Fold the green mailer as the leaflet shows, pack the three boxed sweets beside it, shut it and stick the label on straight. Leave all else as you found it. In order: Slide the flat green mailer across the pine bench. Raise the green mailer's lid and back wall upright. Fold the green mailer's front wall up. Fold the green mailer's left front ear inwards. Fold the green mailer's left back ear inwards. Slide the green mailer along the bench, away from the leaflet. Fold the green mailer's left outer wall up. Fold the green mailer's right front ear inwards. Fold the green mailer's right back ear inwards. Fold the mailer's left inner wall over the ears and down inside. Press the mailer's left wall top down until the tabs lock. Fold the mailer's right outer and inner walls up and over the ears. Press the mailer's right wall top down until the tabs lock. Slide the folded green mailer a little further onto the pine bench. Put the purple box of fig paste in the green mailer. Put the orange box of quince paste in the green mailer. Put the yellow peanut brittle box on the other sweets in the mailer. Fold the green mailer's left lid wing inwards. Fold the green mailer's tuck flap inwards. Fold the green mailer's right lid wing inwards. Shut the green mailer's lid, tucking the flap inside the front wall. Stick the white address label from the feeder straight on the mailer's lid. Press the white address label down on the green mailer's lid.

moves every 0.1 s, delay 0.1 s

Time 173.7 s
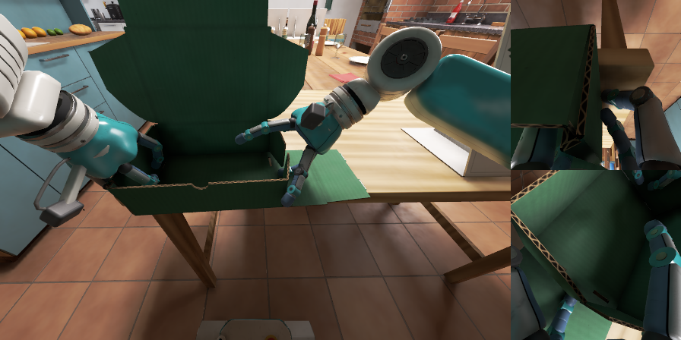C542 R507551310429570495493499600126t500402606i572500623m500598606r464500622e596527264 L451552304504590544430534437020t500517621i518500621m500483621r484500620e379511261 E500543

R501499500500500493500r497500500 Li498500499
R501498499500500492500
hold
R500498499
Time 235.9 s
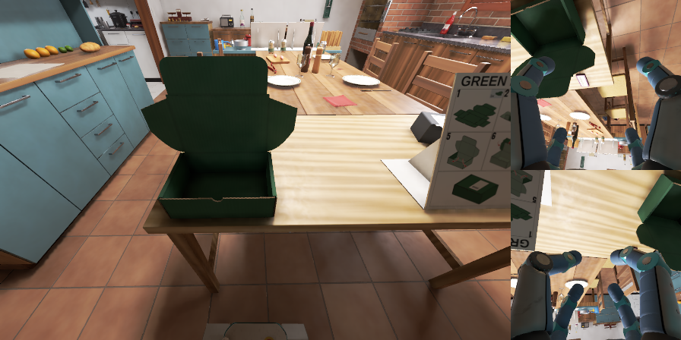C542 R576492315480588542417462540046t500470623i530500623m500530623r470500623e643459249 L422492313519588543418538458113t500564623i564500623m500437623r436500623e358464247 E500543

R500481499e500483500 L500480499e499481500
R500484499e500485500 L500483499e499482499
R500490499e500491500 L500489500e499488500
Re500497500 Le499496501
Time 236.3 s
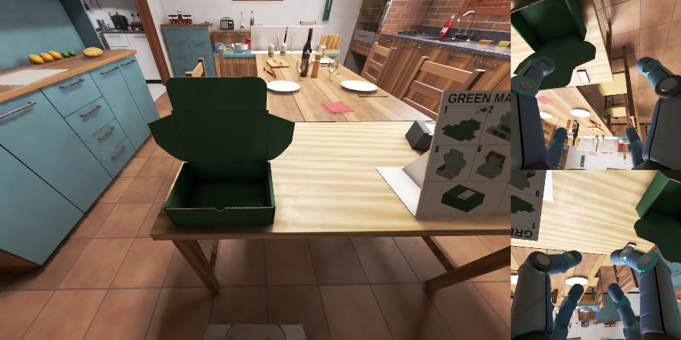C542 R576493315480588542417462540046t500470623i530500623m500530623r470500623e643461249 L422493313519588543418538458113t500564623i564500623m500437623r436500623e358466247 E500543

R500498500
hold
hold
hold
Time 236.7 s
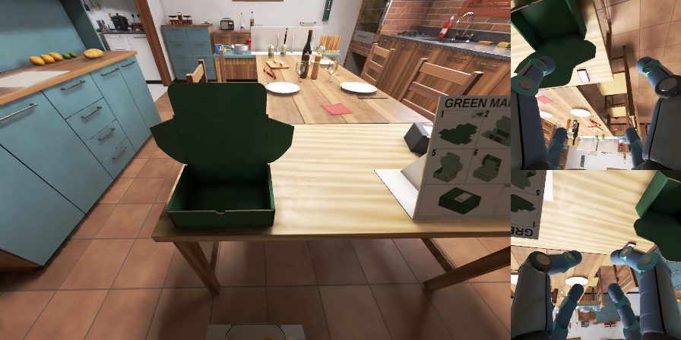C542 R576494315480588542417462540046t500470623i530500623m500530623r470500623e643462249 L422494314519588543418538458113t500564623i564500623m500437623r436500623e358466247 E500543

E488497
R500498499 E462490
E428481
E401473
E387470
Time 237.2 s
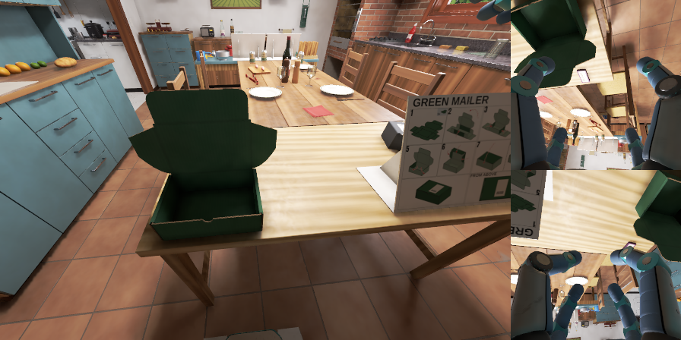C540 R564495324474588539412462529046t500470623i530500623m500530623r470500623e639463268 L411495302513588545424538447113t500564623i564500623m500437623r436500623e356467227 E492541

E393471
E417478
E451487
hold
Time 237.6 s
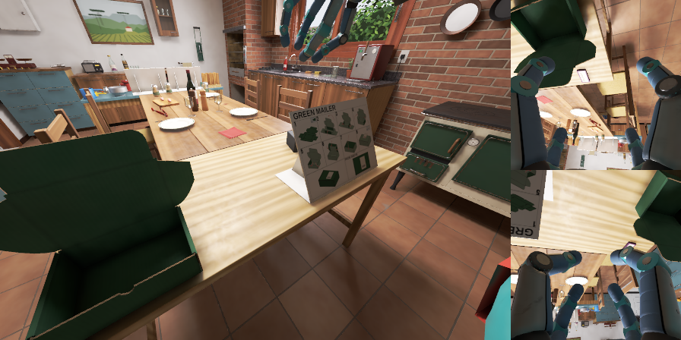C533 R515498341460588524409462487046t500470623i530500623m500530623r470500623e607465324 L388498254492588546456538419113t500564623i564500623m500437623r436500623e372470162 E466534

hold
hold
hold
hold
hold
